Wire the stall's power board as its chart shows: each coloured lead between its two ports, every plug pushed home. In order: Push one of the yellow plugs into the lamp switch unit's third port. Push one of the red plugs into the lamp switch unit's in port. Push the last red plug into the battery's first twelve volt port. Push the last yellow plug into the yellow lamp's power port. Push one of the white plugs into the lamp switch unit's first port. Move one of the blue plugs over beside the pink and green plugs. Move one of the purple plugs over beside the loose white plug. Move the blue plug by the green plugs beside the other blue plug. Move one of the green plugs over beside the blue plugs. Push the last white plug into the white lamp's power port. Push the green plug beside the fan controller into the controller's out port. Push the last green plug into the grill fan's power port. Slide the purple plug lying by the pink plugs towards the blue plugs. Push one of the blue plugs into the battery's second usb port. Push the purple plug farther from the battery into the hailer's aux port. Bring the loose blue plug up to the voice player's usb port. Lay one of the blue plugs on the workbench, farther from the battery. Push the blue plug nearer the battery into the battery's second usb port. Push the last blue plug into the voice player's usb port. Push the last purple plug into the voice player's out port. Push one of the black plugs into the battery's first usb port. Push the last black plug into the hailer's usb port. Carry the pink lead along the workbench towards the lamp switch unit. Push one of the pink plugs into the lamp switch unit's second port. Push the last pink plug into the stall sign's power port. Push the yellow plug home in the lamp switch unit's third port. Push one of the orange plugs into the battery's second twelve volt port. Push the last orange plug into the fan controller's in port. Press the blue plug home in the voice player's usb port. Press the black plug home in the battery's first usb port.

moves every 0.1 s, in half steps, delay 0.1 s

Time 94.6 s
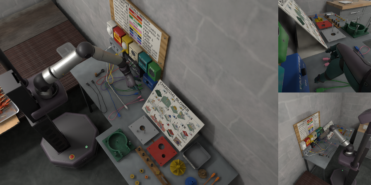C560 R509890480562579500500500400066t515492624i515602625m506543573r491540564l478541557e426785479

Rr500501501
Ri500500501l501498502
Rt500503501i500497501
R484500502500496500500t500516501i500481499l500499501
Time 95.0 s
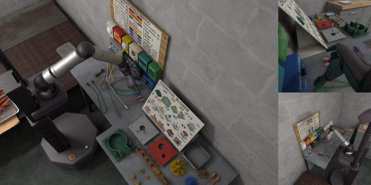C560 R509890480562579500500500400073t515487623i515607623m506543574r491540566l479539559e426785479

R463500509498490501500t500517499i500488501
R433502517498484501500t500513496i500490497
R407504526497476503500t500510491i500488485
R388504532497472503500t501511485i501487483
